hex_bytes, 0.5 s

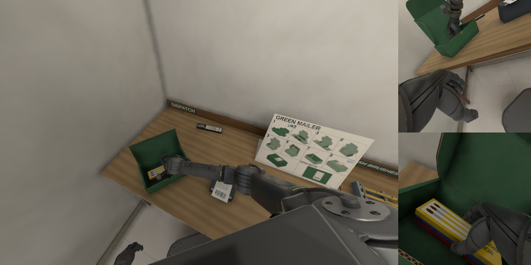R -185 685 339, -19 98 -3, -49 -7 87, 50, tips 13 7 104, 17 70 105, 3 70 106, -10 70 102, -22 67 91. L -233 709 -32, 17 98 2, 10 0 -99, 50, tips 13 -8 105, 18 -71 105, 3 -70 105, -11 -71 102, -23 -73 92. Base. Head -16 49. Camera 732, 0 75 66, 100 0 0

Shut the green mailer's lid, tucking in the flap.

81A7EC7808008008003D47F27F580180081C80080081280080081980080782880081E7AF7C88077F678E5B28048218008007E18038017E18008007DB8008027EA7FE800800800800800
